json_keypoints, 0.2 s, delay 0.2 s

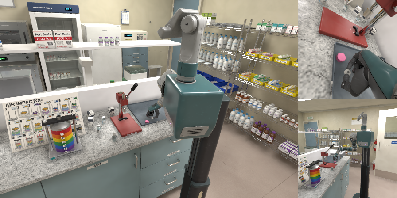R 49 -556 22, 0 1 -100, 99 -15 0, 5, tips 17 31 107, 18 60 108, 6 43 70, -10 40 63, -21 40 56. Base. Camera 302 597 789, -17 -88 -45, -99 16 5
{"arm": {"points": [49.4, -557.2, 141.7, 36.5, -554.6, 21.7, 61.6, -558.3, 21.6], "thumb": [17.2, 31.3, 106.6], "index": [18.0, 60.0, 108.0], "middle": [6.4, 43.4, 70.4], "ring": [-9.6, 40.5, 62.6], "little": [-21.0, 39.5, 56.4]}, "base": [0.0, 0.0, 0.000]}

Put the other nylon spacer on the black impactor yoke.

{"arm": {"points": [53.3, -554.0, 151.0, 41.6, -551.5, 31.0, 64.3, -554.8, 30.9], "thumb": [17.2, 32.7, 105.9], "index": [18.1, 57.8, 107.0], "middle": [6.3, 43.3, 71.0], "ring": [-9.7, 40.6, 62.6], "little": [-20.6, 39.5, 56.2]}}
